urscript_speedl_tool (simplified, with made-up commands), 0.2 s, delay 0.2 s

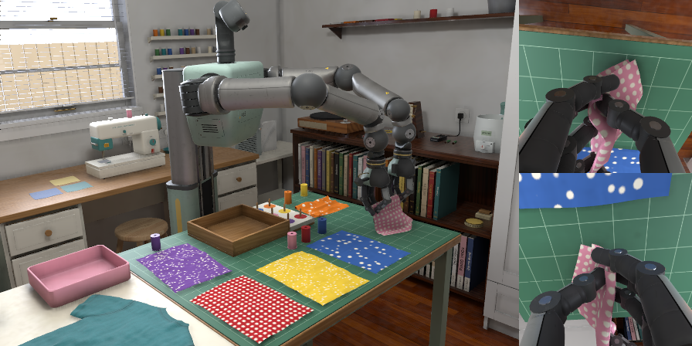R 363 542 1453, 4 100 3, -67 0 74, 0, tips 0 -6 141, 23 -5 144, 0 12 145, -23 4 144. L 464 541 1537, -4 100 -5, 68 -1 -73, 0, tips 0 -1 142, 23 4 144, 0 -18 146, -23 4 144. Base. Camera 624, -1 27 96, 100 4 0

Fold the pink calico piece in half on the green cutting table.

right: speedl(in_tool([0.002, 0.053, 0.038, 0.00, 0.00, 0.00]), a=5)
right: rq_move(255)
right: set_thumb([0.000, 0.000, 0.000])
right: set_index([0.000, 0.000, 0.000])
right: set_middle([0.000, 0.000, 0.000])
right: set_ring([0.000, 0.000, 0.000])
left: speedl(in_tool([0.003, -0.049, 0.040, 0.00, 0.00, 0.00]), a=5)
left: rq_move(255)
left: set_thumb([0.000, 0.000, 0.000])
left: set_index([0.000, 0.000, 0.000])
left: set_middle([0.000, 0.000, 0.000])
left: set_ring([0.000, 0.000, 0.000])
set_base([0.000, 0.000, 0.00])
